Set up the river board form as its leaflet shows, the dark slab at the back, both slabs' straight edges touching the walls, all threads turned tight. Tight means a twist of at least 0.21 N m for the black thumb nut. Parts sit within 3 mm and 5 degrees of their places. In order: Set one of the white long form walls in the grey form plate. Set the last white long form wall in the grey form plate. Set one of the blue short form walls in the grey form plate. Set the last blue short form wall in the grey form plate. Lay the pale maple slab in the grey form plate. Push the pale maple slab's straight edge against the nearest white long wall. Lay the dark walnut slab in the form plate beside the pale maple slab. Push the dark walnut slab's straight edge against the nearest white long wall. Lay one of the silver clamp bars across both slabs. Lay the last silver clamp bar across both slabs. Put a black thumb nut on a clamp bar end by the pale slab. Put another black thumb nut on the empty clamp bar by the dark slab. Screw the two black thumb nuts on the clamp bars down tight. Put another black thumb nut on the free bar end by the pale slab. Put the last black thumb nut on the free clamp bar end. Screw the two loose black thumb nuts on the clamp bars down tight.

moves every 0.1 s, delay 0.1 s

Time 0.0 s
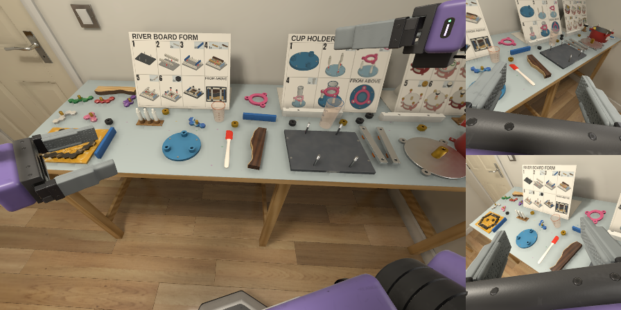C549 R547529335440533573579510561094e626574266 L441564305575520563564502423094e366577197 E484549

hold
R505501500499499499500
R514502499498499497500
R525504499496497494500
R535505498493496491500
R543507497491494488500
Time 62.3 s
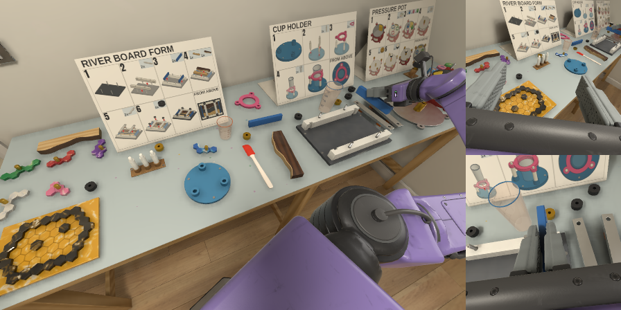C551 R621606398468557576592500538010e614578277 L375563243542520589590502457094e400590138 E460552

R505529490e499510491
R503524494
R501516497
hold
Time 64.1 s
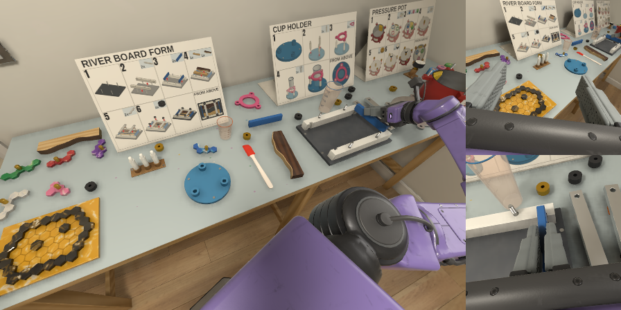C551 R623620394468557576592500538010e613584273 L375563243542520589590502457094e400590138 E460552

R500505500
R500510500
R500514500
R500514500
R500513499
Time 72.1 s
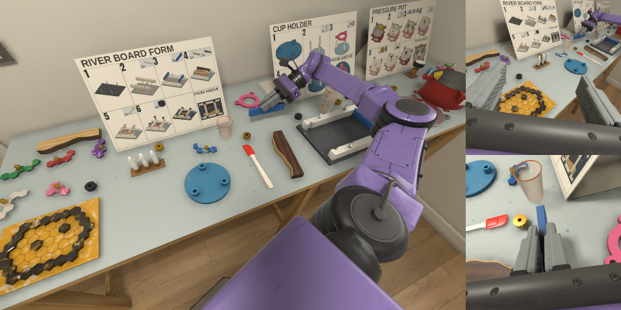C552 R523614392422558475470500595010e588574325 L375563243542520589590502457094e400590137 E460552

R459474470500509500500
R450474465500512501500
R444474461500515501500
R441474459500517501500
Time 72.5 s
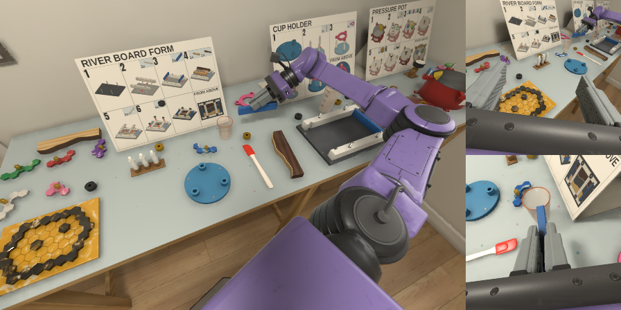C552 R511607384421558482479500598010e594574320 L375563243542520589590502457094e400590138 E460552

R440474457500518501500
R440474457500518501500
R440474457500518501500
R441474458500516501500
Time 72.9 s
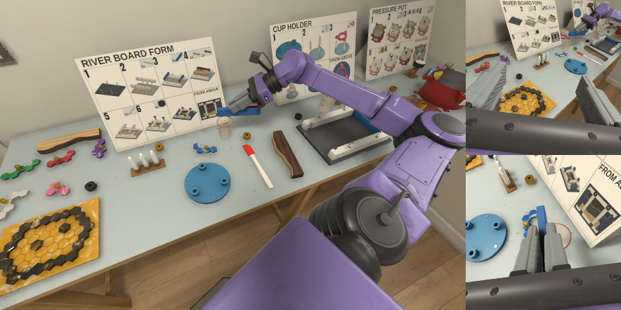C551 R494600372419558497497500600010e598575315 L375563243542520589590502457094e400590138 E460552

R445476460500514501500
R452479464500511502500
R466485474
hold
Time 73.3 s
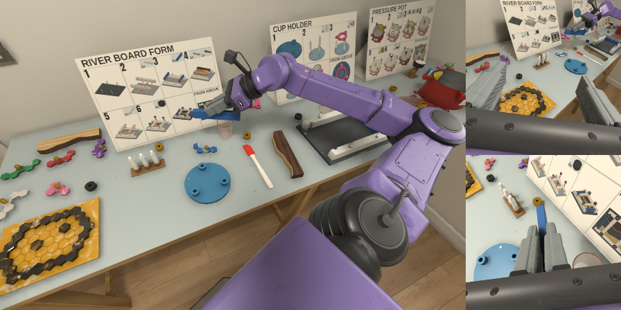C551 R478593360419558509511500599010e597574317 L375563243542520589590502457094e400590138 E460552

hold
R498498498
hold
hold
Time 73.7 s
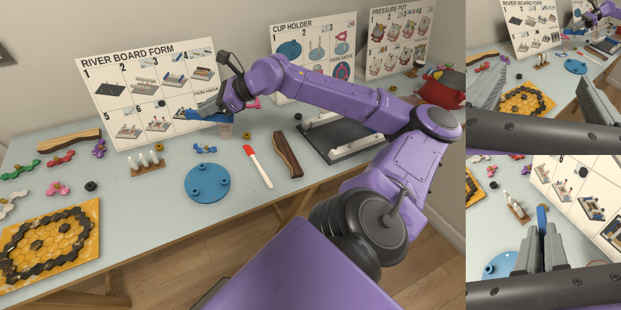C552 R474591358418557510513500599010e595573319 L375563243542520589590502457094e400590137 E460552

hold
B500500496
B500500487
B500500476
L501500501 B500500466
